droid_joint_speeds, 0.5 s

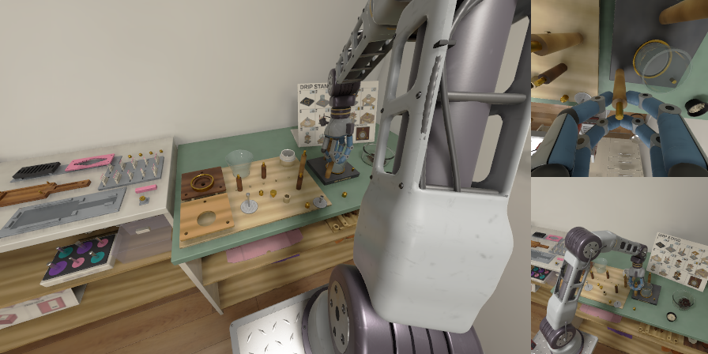R joints 26 27 103 -9 63 59, 728 -243 923, -26 -3 -97, 17 -99 -1, 13, tips 18 -14 146, 18 15 146, -18 6 142, -18 -5 142. Torso joints 336. Head -18 43. Camera 315 164 1313, 70 -23 -68, -31 -95 0

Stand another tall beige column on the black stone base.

[0.00, 0.00, 0.00, 0.00, 0.00, 0.00, 0.88, 0.000, -0.044, 0.020, 0.000, 0.062, 0.033, 0.000, 0.041, 0.023, 0.000, -0.041, 0.024, 0.000, 0.00, 0.00]
